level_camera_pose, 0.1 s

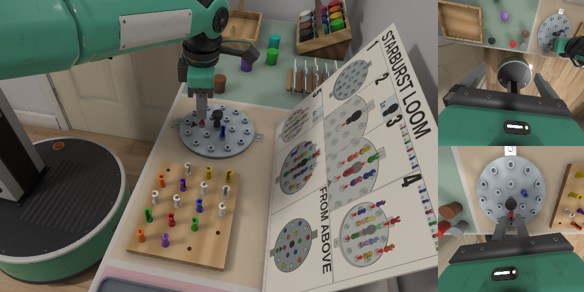R -19 442 517, 0 100 0, -2 0 -100, 22. L -45 183 739, 0 100 0, -22 0 -98, 110. Camera 1302, 3 73 68, 100 -4 0
R495611379500600500498500400022 L489546435500600500478500402110

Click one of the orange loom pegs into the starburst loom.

R494604376500600500499500400022
